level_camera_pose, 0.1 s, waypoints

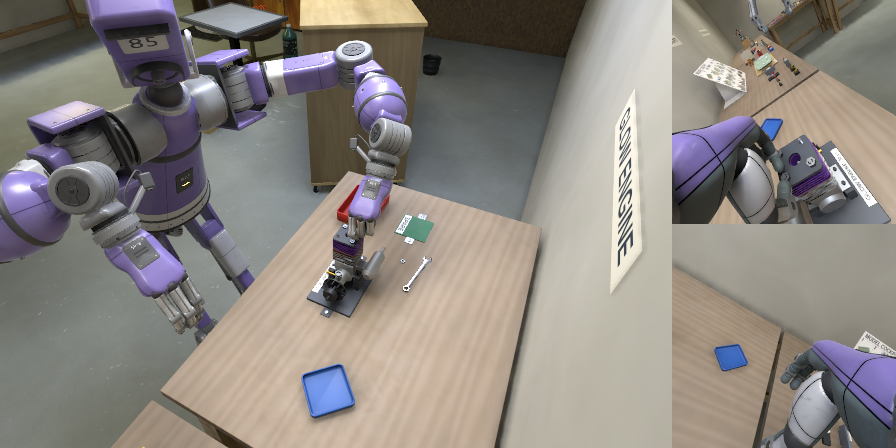R -259 534 396, 0 100 0, 78 0 -62, 69, tips 15 5 125, 21 89 125, 4 89 126, -12 89 122. L 53 637 664, 0 100 2, 43 -2 90, 5, tips 17 -33 106, 18 -62 108, 6 -44 69, -10 -41 62. Base. Camera 796, 0 68 74, 100 1 0
R435634349500600500578500438069t500500500i500500500m500500500r500500500 L513659416500600502543498590005t500500500i500500500m500500500r500500500 B500500500

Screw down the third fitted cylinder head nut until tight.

R435634349500600500579500439070r500499500 L513659416500600501496499600005i500501500m500500503r500500503 B500500501
